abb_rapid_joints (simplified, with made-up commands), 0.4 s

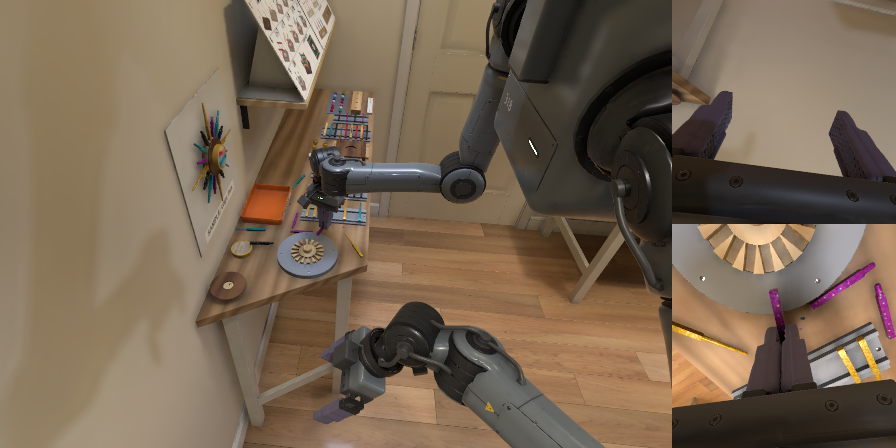R joints 1 -3 4 87 60 -87 48, 395 -321 44, 0 0 -100, 93 -37 0, 6. L joints -18 46 -44 130 31 -63 31, 330 210 156, 56 0 -83, 0 100 0, 94. Torso joints 670. Base. Camera 305 520 794, 5 -74 -67, -100 -9 3
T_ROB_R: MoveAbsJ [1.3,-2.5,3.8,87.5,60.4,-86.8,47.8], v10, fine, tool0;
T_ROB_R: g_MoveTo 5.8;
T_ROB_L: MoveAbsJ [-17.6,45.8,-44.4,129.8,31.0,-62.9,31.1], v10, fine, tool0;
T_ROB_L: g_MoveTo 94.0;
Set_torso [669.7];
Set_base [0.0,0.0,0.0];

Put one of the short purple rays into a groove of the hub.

T_ROB_R: MoveAbsJ [1.9,-4.2,3.9,86.2,60.4,-85.3,48.5], v40, fine, tool0;
T_ROB_R: g_MoveTo 0.0;
T_ROB_L: MoveAbsJ [-17.6,45.8,-44.4,129.8,30.9,-62.8,31.1], v10, fine, tool0;
Set_base [-0.1,-0.2,0.0];
